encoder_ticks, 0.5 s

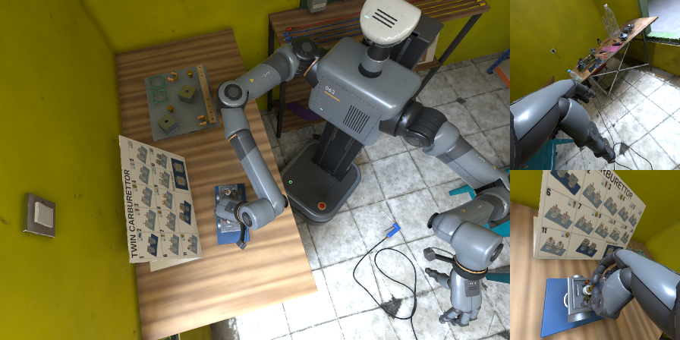R joints 91 33 -89 85 76 -107 145, 624 -85 119, 1 -1 -100, 22 -98 1, 0, tips 16 35 108, 25 54 109, 6 45 63, -14 43 56. L joints -15 71 34 130 51 -103 65, 423 509 239, 1 0 -100, -64 -77 0, 96, tips 17 13 122, 29 -106 123, 6 -107 125, -18 -107 121. Torso joints 604. Base. Camera 710 148 1064, -27 -28 -92, -66 75 -3
3086,2429,1041,3013,2912,833,3694,0,16,35,108,25,54,109,6,45,63,-14,43,56,1882,2856,2440,3525,2628,871,2782,96,17,13,122,29,-106,123,6,-107,125,-18,-107,121,604,0,0,2048

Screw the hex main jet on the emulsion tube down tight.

3112,2562,968,3200,2784,1043,3436,3,15,32,108,25,58,110,6,45,63,-13,43,56,1881,2856,2440,3526,2627,871,2783,96,17,13,122,29,-106,123,6,-107,125,-18,-107,121,605,0,0,2048
